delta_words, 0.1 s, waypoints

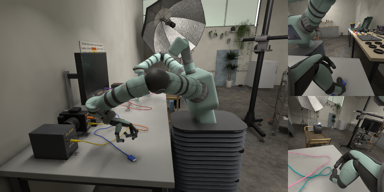R -10 282 1426, -25 87 43, 87 0 49, 0, tips 14 32 90, 15 48 92, 5 36 62. L -71 345 549, 26 77 -59, -92 0 -40, 18, tips 14 -18 90, 14 -61 92, 5 -36 62. Base. Camera 423, -1 27 96, 100 2 0

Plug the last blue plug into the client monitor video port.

R left 1 open 1t501500501i500500500m500500500 L left 2 down 4 away 1 ccw 1 open 1t500500500i500500500m499500499 B500500500
